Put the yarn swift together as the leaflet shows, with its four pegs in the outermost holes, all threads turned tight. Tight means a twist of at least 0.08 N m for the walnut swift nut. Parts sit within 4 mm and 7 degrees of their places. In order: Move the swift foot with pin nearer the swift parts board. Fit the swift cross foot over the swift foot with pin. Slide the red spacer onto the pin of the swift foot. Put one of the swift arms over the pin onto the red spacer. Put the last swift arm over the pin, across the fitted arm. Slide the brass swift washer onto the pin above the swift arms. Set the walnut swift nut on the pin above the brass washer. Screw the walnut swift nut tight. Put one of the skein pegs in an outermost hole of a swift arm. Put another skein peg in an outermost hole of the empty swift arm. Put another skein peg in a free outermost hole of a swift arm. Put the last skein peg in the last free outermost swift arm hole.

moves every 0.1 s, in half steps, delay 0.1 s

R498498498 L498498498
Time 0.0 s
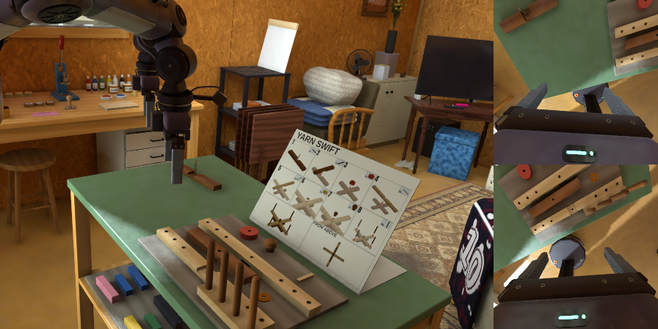C521 R468595468500600500526500404110e435506403 L437598564500600500526500404110e372509595

B504503497
B513512489
B523522480
B530528474
B532528474
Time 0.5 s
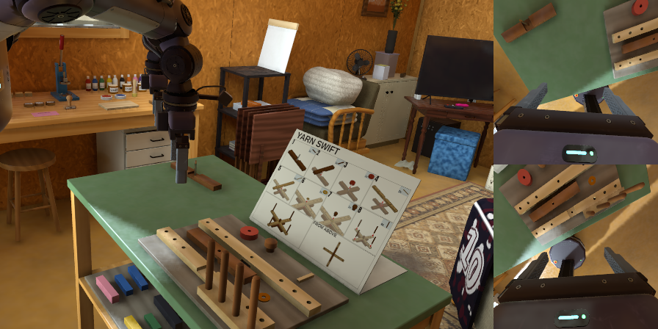C521 R472594469500600501522501402110e437506407 L445597566500600500522500402110e380509600

B527524478
B517515486
hold
hold
hold
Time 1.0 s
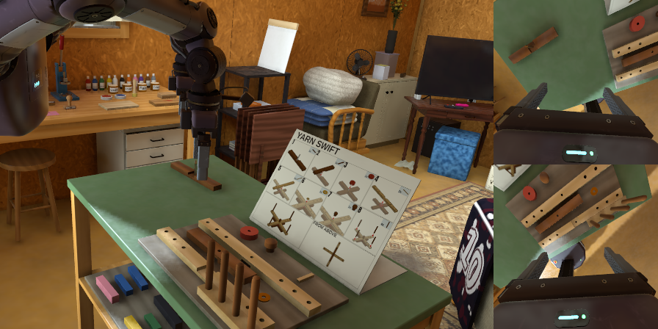C521 R479595474500600500517500401110e440506412 L458598572500600500516500401110e396509610

hold
hold
hold
hold
hold
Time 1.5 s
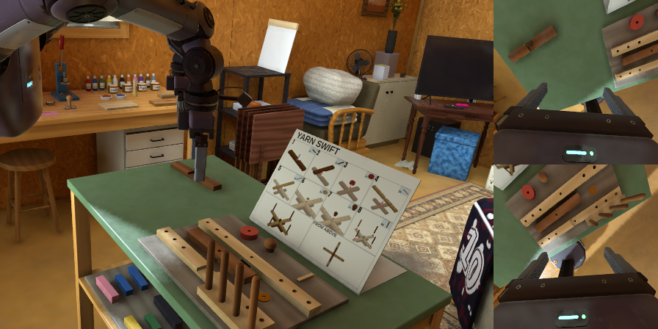C521 R480595475499600500517500401110e441506413 L459598573499600500517500401110e397509610

hold
hold
L501506504500504500460
L505516515500508500460
L507528529500516500460
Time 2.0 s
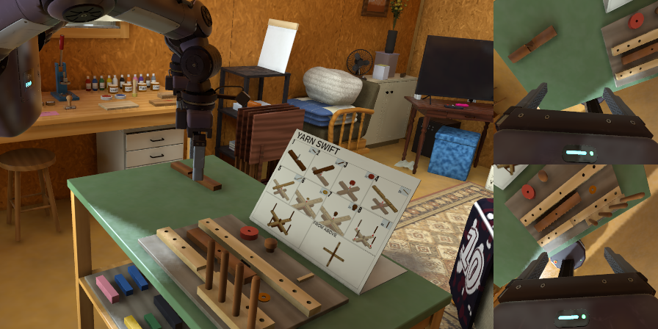C521 R479595474500600500517500401110e441506413 L458599573500600500514500401110e397510610

L509538539500524500500
L511546547500528500460
L512550553500532498467
L512554553500534498500e510534508
L512554553502534500500e514542508
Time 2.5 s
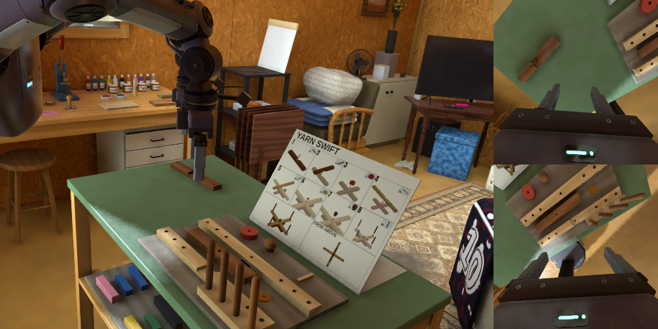C521 R479595474500600500517500401110e441506413 L462611586500600499488499401056e397514612

L514554554502534500500e514546508
L514554554500534498500e511544506
L514554552500532498500e514542501
L512552553502532500500e518546499
L512552553502534500500e520548496
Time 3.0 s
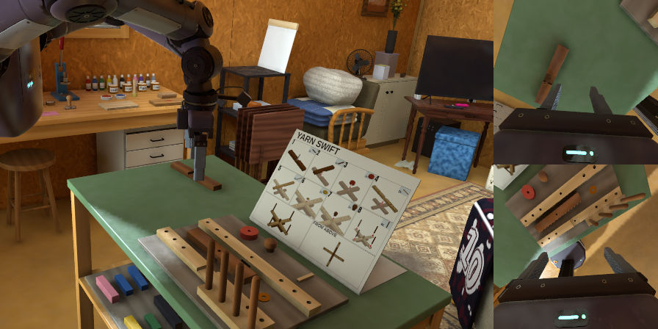C521 R479595474500600500517500401110e441506413 L467629603499600500454500411056e400529614

L514554552500534498500e517538495
L514552552500534498500e523536490
L513552548502532498500e524538487
L509552539502526498500
L505546528502518500500
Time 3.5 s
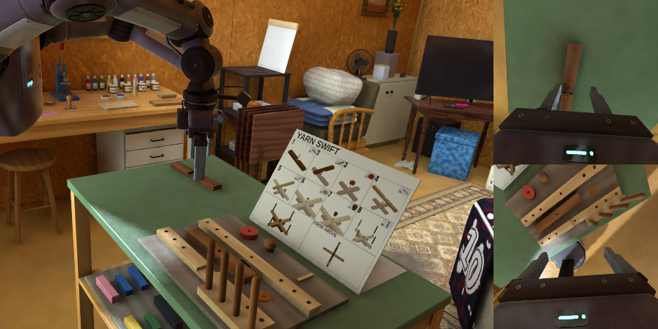C521 R479595474500600500517500401110e441506413 L471645617500600500430500429056e405539612

L504534511500510500500e521532484
L500524502e512532490
L496510499e507518495
Le507502495
L497498496
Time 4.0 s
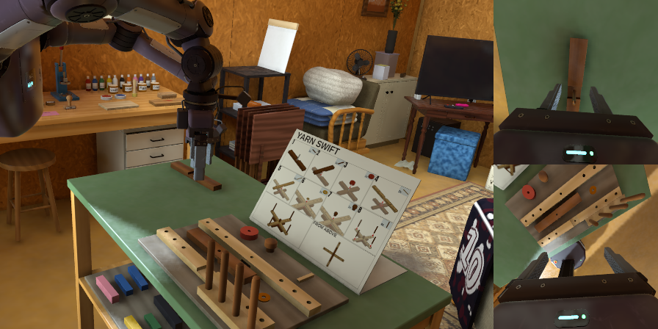C521 R480595474500600500517500401110e441506413 L472651619500600500427499432056e406544611

hold
hold
hold
L497496496
L495494497
hold
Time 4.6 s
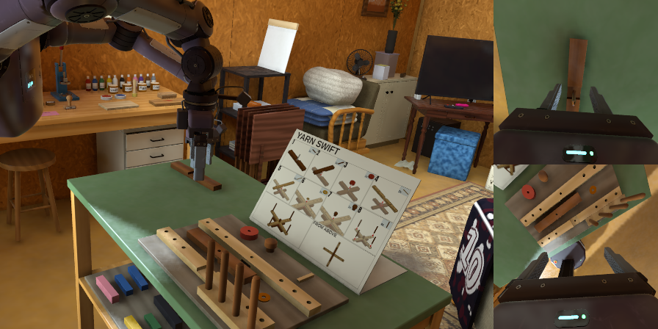C521 R480595474499600500517500401110e441506413 L471650619500600500427500432056e406543611

hold
hold
L500508498502500500500
L500520498
L500534498
L500544498
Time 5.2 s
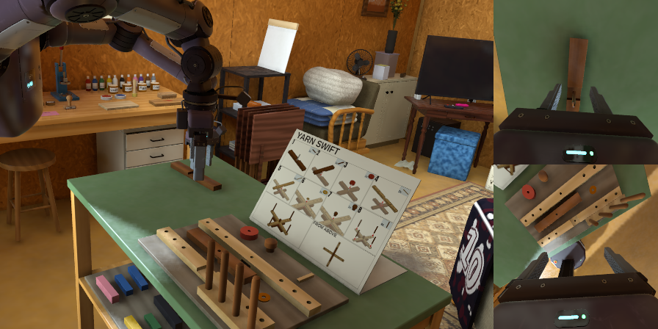C521 R479595474500600500517500401110e441506413 L472654619500600500427500432056e408546610

L500542498
L498534498
L498526498
L498518498
hold
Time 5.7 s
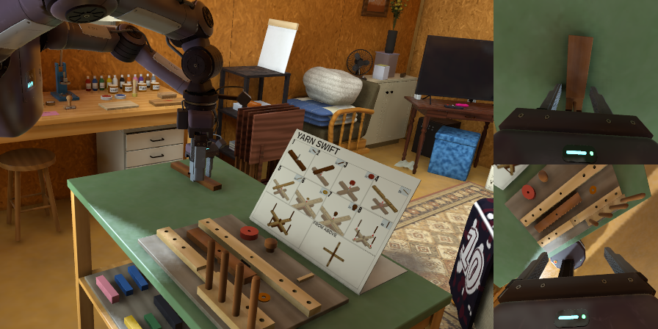C521 R480595474500600500517500401110e441506413 L472664619500600500427500432056e410552607

hold
L497498496500500498460
L498498498500500500460
L498498498500500500460
hold
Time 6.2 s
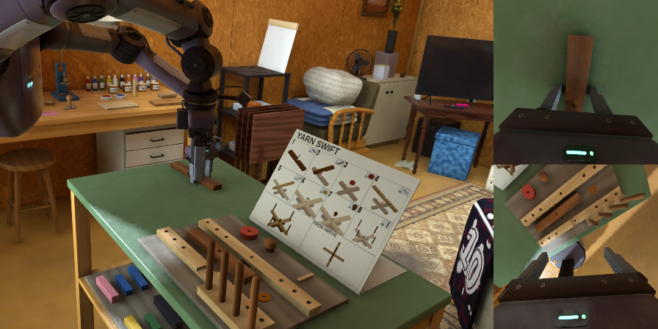C521 R479595474500600500517500401110e441506413 L472665619500600500427500432055e410552607

L497496496502500500460
L498496498502500500464
hold
hold
hold
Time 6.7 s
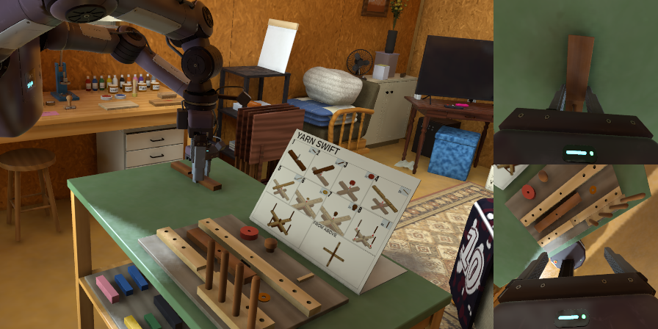C521 R479595474500600500517500401110e441506413 L472665619500600501427501432035e410552607

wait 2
L495486497
L495474493500498500500
L487466476500494500500
L476464456500488500500
L464468436500480500500
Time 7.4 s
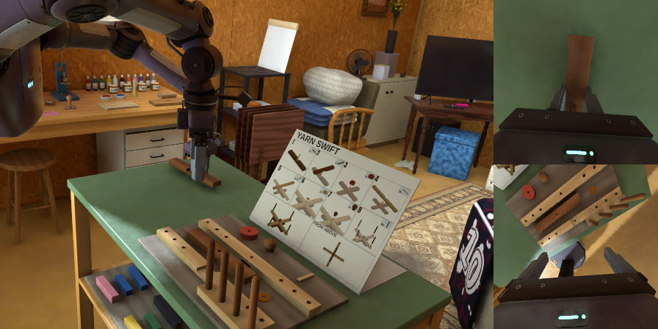C521 R480595474499600500517500401110e441506413 L471660616501600501429501430035e408549610

L455474419500474502500
L451480409498472502500e482494513
L454486407498470500500e487498508
L454488407500472500500e494500503
L454490407500472502500
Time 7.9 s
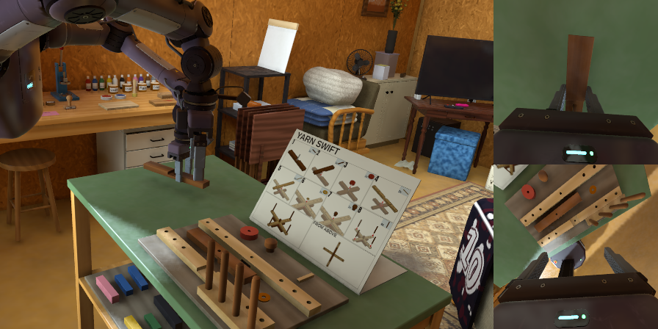C521 R480594474500600500517500401110e441506413 L457654590500600501452501412035e399546616

L455496409498472500500
L454502407498472500500
L453510409500470500500
L454518415500472502500
L462526428498478500500e527522479
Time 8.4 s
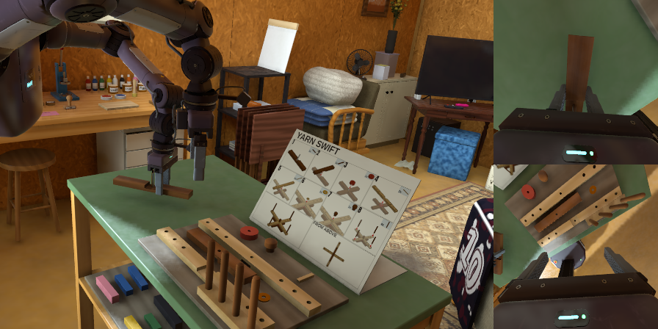C521 R479595474499600500517500401110e441506413 L445656565500600500478500402035e401551614

L469530445498482500500
L480528471500490500500
L492524489
L498518498
L498514500
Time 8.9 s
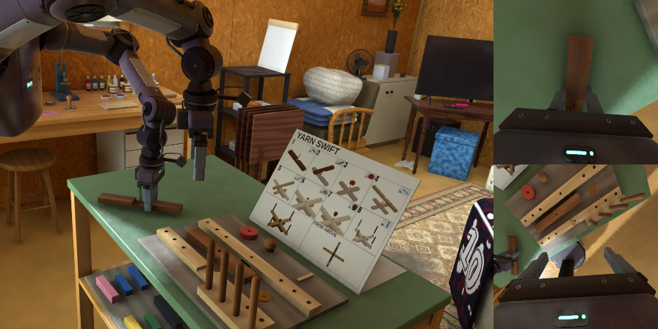C521 R480595474500600500517500401110e441506413 L441664558500600500486500401035e405556610

hold
L498500500
hold
hold
hold
L498498498
L498498498500500500517
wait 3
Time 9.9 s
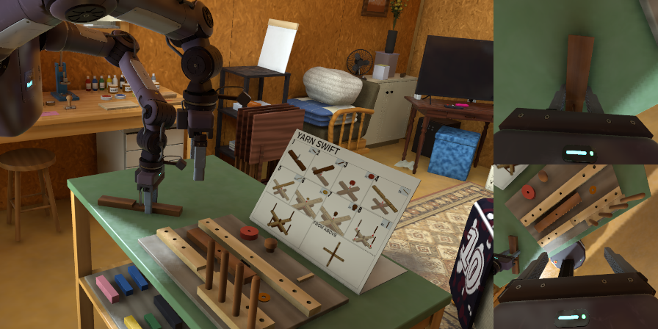C521 R480595474500600500517500401110e441506413 L441665558500600500486500401041e405556610

hold
hold
L498492500
L498482500
L499462506
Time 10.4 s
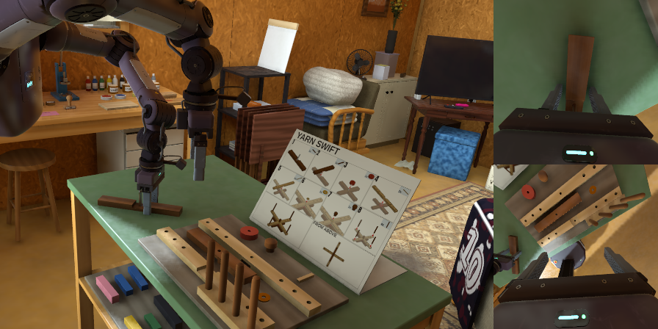C521 R480595474499600500517500401110e441506413 L441664558500600500486500401052e404556611

L503440518
L505428538
L506424556e466456527
L511426569
L510432575
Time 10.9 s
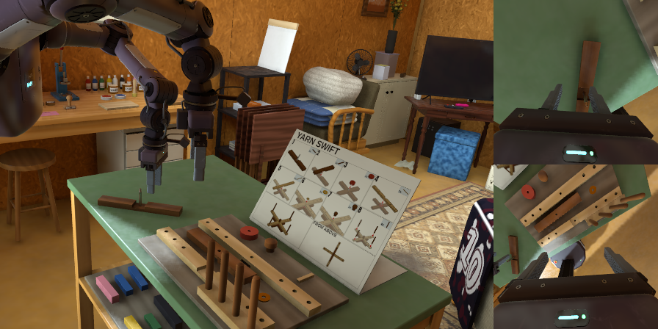C521 R479595474499600500517500401110e441506413 L442646568500600500486500401052e395545618

L509436580
L509440582
L509440582
L509440582e471470507
L508440576e480464504
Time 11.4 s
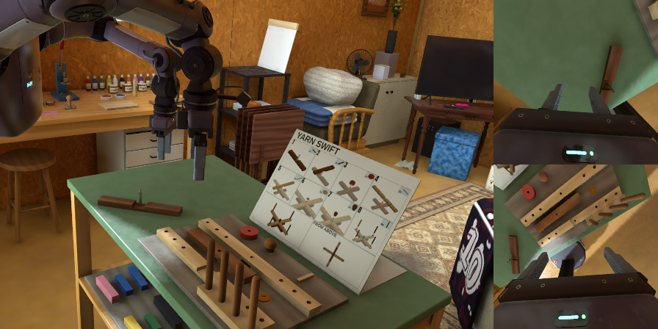C521 R479595474500600500517500401110e441506413 L445630589500600499486500401052e383540623

L506444568e488466500
L504454552e492470499
L502468534e500480498
L499482518
hold
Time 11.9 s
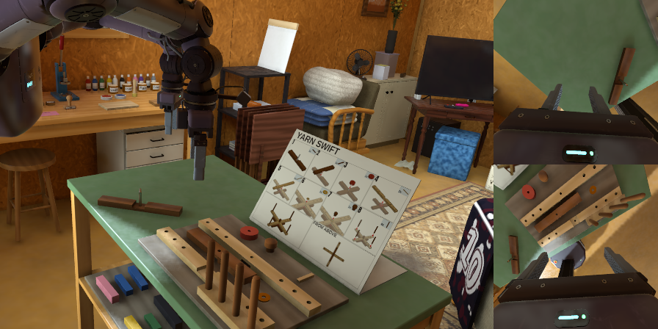C521 R479595474500600500517500401110e441506413 L447617606500600499486499401052e378532624

L500498498
hold
hold
B500500504
B500500515
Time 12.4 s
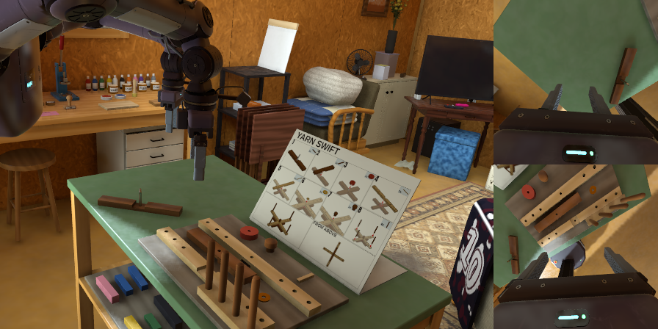C521 R480595474500600500517500401110e441506413 L448617607500600500486500401052e378532624

B500499530
B500499545
B500499556
B500499563
B500499567
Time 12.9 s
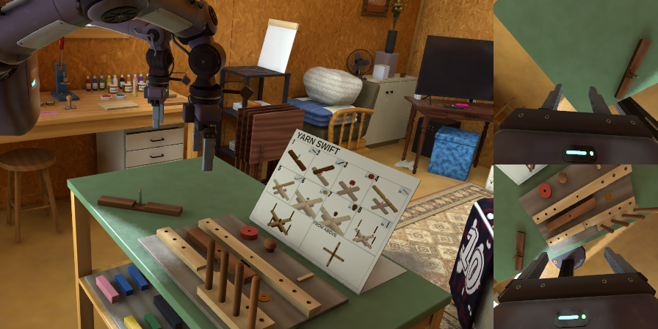C521 R481595494499600500532500405110e454506430 L429617620500600500502500400052e353532626

B500499567
B500498562
B500499553
B500499541
B500499527
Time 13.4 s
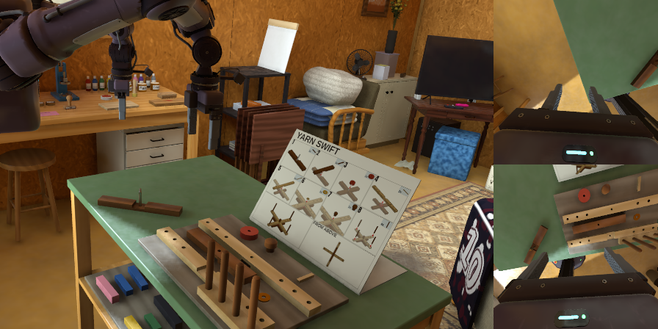C521 R477595523500600500553500415110e466506453 L397617633500600500525500403052e324532622

B500500512
hold
hold
hold
hold
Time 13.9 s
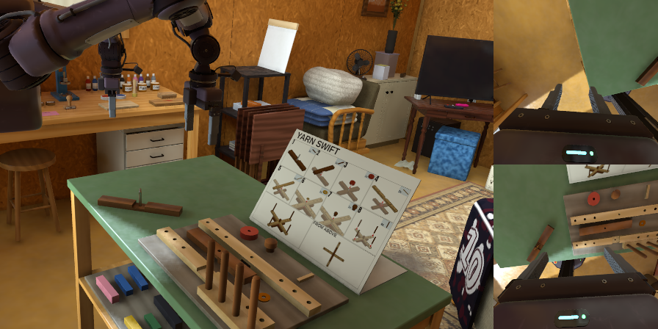C521 R476595527500600500556500417110e466506455 L392617634500600500528500404052e322532621

R499504494500496500460
R501510492500490500460
R506520487500482500460
R509528482500474500500
R508534478500468500460
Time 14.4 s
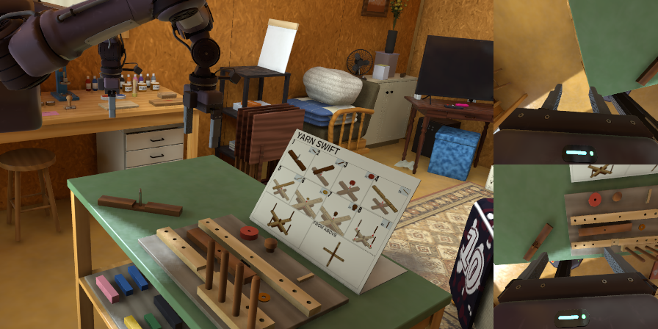C521 R477598525500600500564500424099e467508454 L392617635500600500528500404052e322532621

R508536478500464500460
R508538478500464500469
R509536480502464500500e504508497
R508538478502464500500e505512495
R508536478500464500500e511528492
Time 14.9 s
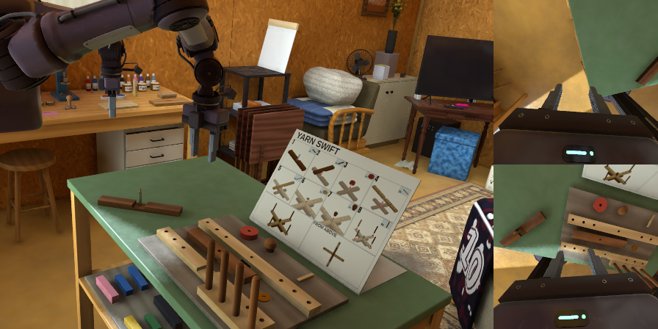C521 R480609520500600500587500450046e469511451 L392617635500600500528500404052e322532621

R508538478500464500500e511530494
R511538480500466498500e511530492
R511536480500464498500e511532492
R508536478500464500500e509528492
R508538478500464500500e508530490
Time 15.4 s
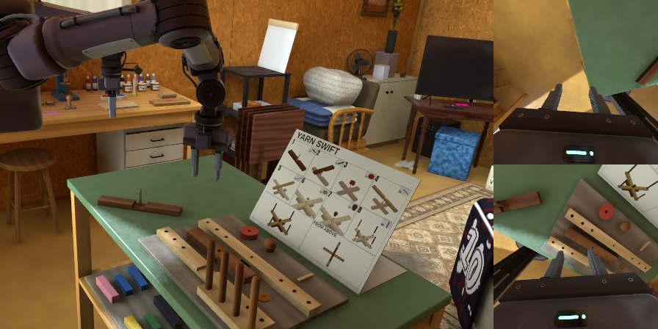C521 R482618516500600499598500480046e471518449 L392617635500600500528500404052e322532621

R508538478500464500500e507530495
R508538478500464500500
R509536480502466500500e505524493
R509536480502466500500e505532493
R510538478500464500500e505530493
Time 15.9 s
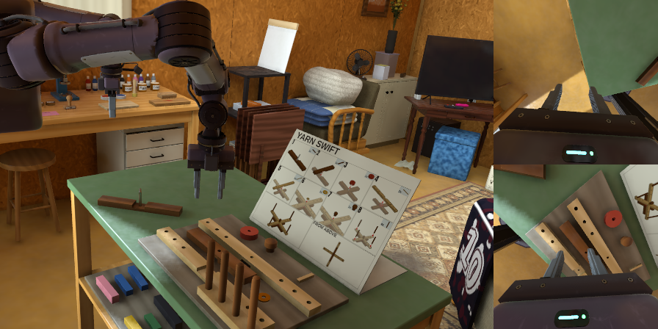C521 R485630510500600500598500518046e473527445 L392617635500600500528500404052e322532621

R508538478500464500500e504532491
R509536480500464498500e503528495
R509538480500464500500e502520502
R507538482500466500500e502520502
R505538485502470500500e502530500
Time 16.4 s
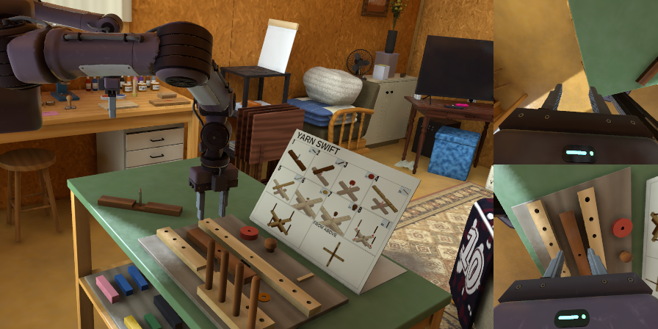C521 R488640505500600500588500548046e473532443 L392617634500600500528500404052e322532621

R505540485502478500500e502526500
R504534489500488498500e503520506
R499526496e503516514
R498514498500500500500
hold
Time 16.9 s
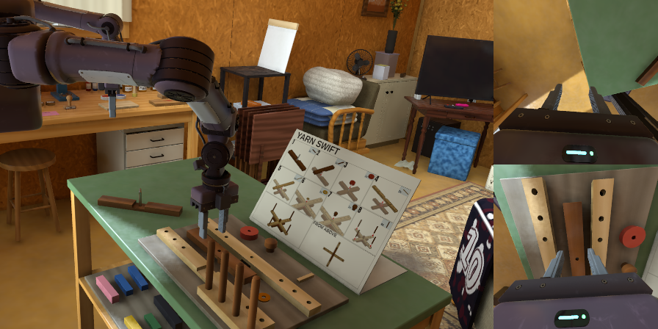C521 R489650503500600500578500562046e474538443 L392616634500600500528500404052e322532621

hold
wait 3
L500498498
hold
R499498496
hold
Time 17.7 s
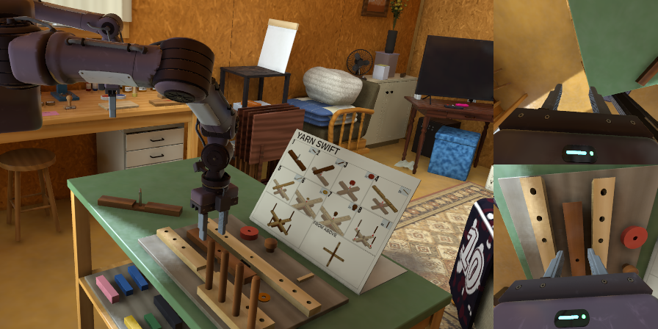C521 R489651503500600500578500562046e474538443 L392617634500600500528500404052e322532621

hold
R498510500
R498524502
R498536502500502500500
R498540500
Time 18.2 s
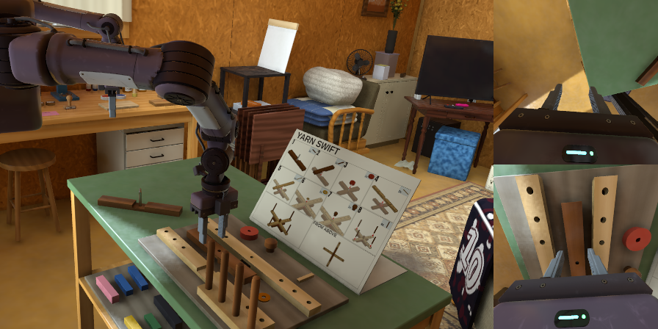C521 R489656503500600500579500562046e474541445 L392617634500600500528500404052e322532621

R498534500e500532510
R498522498e498528502
R497510496
hold
hold
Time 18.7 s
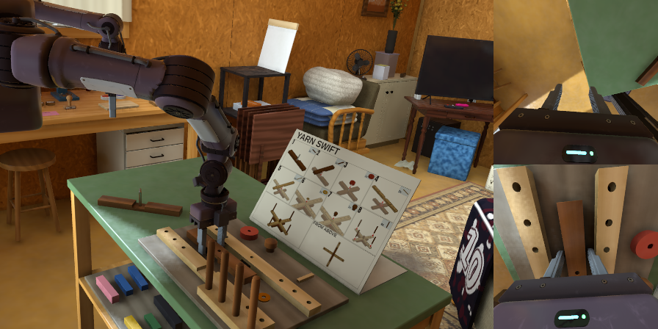C521 R489661503500600500579500561046e474546446 L392616634500600500528500404052e322532621

R498500498500500500460
R500500498500500500460
R500500498502500500460
R497498496502500500460
R497498496
hold
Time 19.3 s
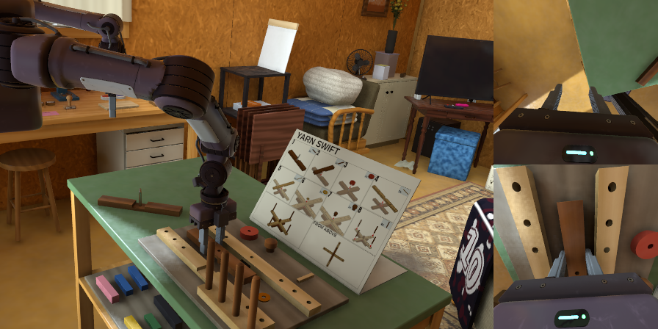C521 R489662503500600500579500561035e474546446 L392617634500600500528500404052e322532621

hold
hold
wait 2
R498486498
R494474503
R481464520500506500500
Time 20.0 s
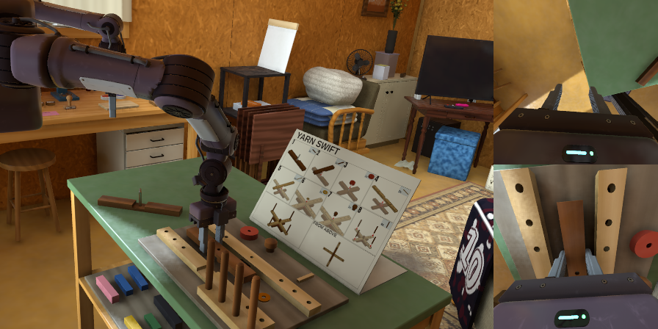C521 R489660503500600501579500561035e474546445 L393617634500600500528500404052e322532621

R464460539500514500500
R448462558498522500500
R436468571498526500500
R431472576500528500500e501500563
R431474576500528500500e498498567
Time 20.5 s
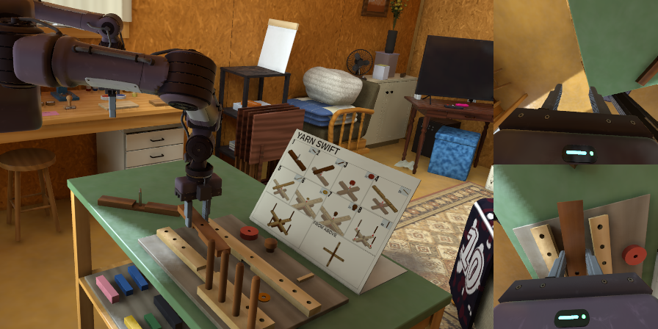C521 R474650520500600500590500543035e474544455 L392617635500600500528500404052e322532621

R432474574500528500500e495502570
R432474574500528500500
R432474574500528500500
R430476574500528500500
R431478576502526502500e474502582
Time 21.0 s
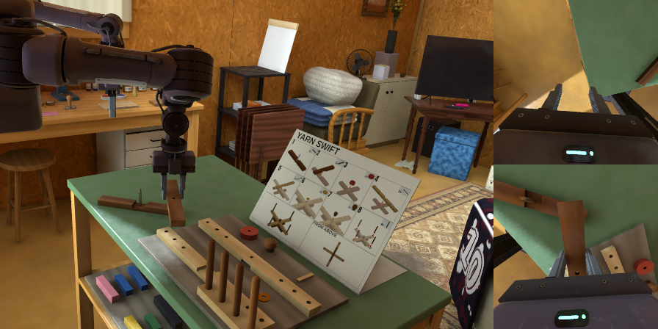C521 R455643542500600499599500517035e471546476 L392617635500600500528500404052e322532621

R431480576502526502500e467486587
R433486575500528500500e459488587
R432492574500528500500e453498586
R440502562500524500500e452496572
R454510549502518500500e458506559
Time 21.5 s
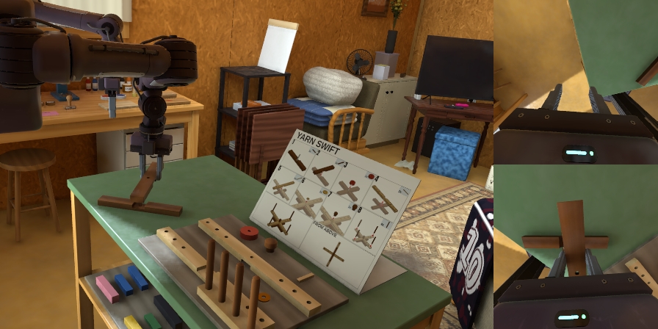C521 R437641563499600499600500491035e460544499 L392617635500600500528500404052e322532621

R474516527502510500500e473514531
R491522506e485514517
R500520498
R500516498
hold
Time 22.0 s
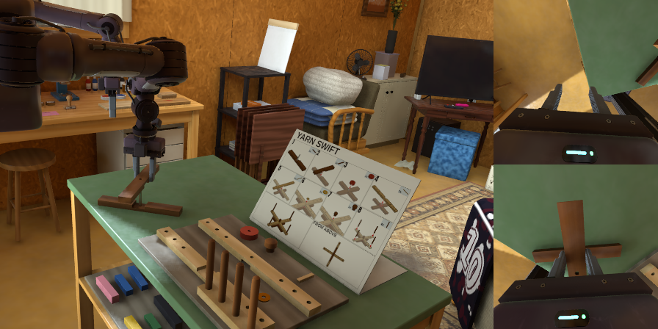C521 R433646567499600500599501487035e456547503 L393617634500600500528500404052e322532621

hold
hold
hold
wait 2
R501498496
hold
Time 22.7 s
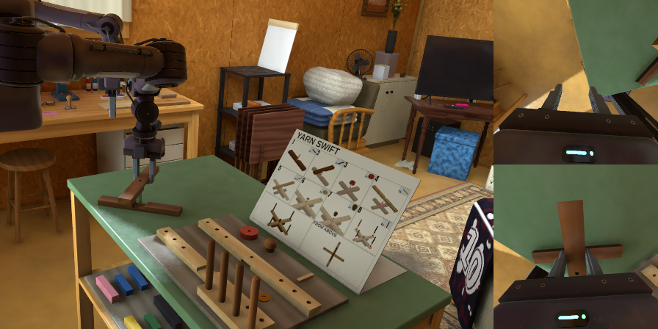C521 R433646567500600500599500487035e456547503 L392617635500600500528500404052e322532621

R499498494
hold
R499498496500502500500
hold
R500500498
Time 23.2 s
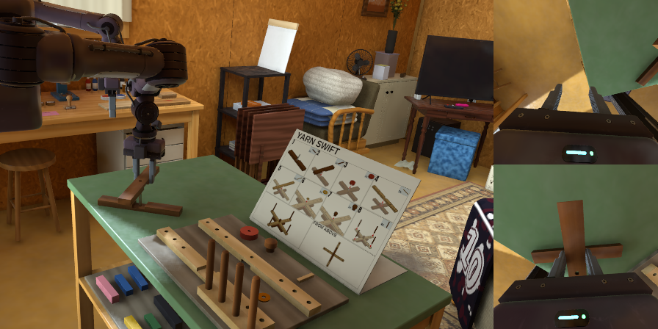C521 R433646567500600500599500486035e456547503 L392617635500600500528500404052e322532621

R498506498
R497510496500502500500
R499514496
R499516496
R499516496
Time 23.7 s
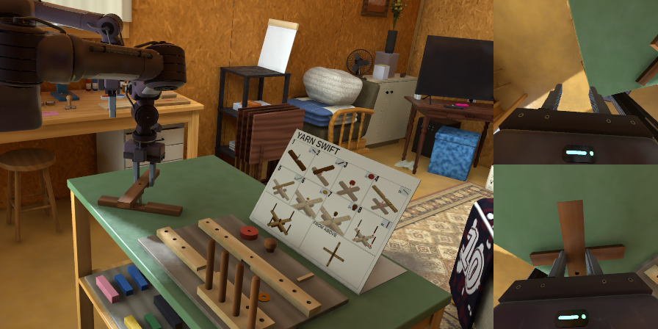C521 R433650567500600500599500485035e456549504 L392617635500600500528500404052e322532621

R500522498
R500532498
R499538496
R499538496
R499532496
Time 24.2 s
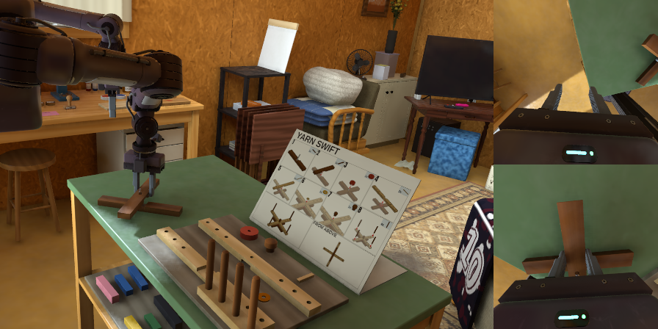C521 R433659567499600500599501485035e454555505 L392617635500600500528500404052e322532621

R499524496
R497518496
R500514498
R500508498
hold
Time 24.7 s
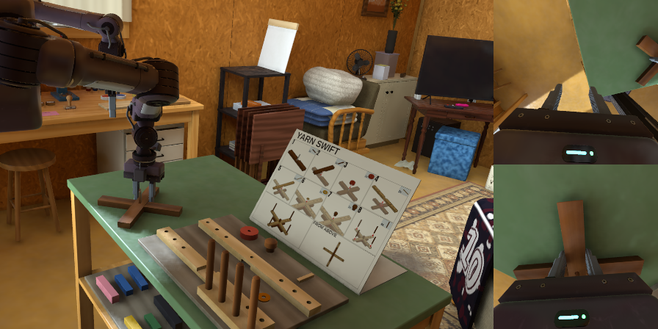C521 R433665567500600500599500485035e452558505 L392617635500600500528500404052e322532621

hold
R499502496500500500517
hold
hold
hold
R500498498
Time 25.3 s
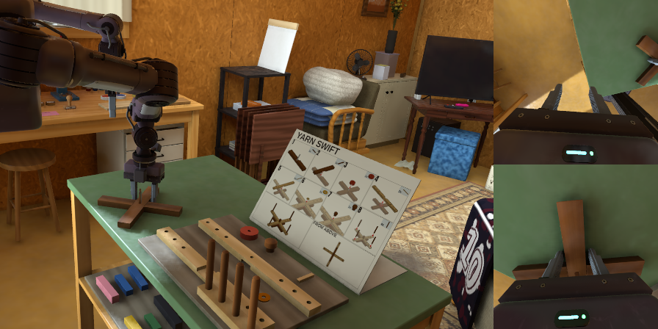C521 R433665567499600500599501485052e452558505 L392617635500600500528500404052e322532621

R499486496
R501470496
R511446494e515464495
R525428491
R552426482500504500500
